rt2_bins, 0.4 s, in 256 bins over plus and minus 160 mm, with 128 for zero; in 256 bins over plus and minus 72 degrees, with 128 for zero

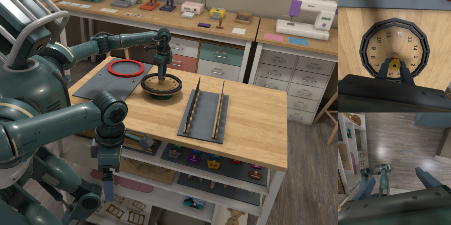R 343 -337 254, 0 0 -100, 0 -100 0, 110. L 490 524 106, 2 0 -100, 50 87 0, 29. Base. Camera 424 -905 835, 7 83 -55, 100 -3 7

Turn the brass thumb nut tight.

0 128 128 128 128 128 128 0 128 128 128 129 128 54 255 128 128 128
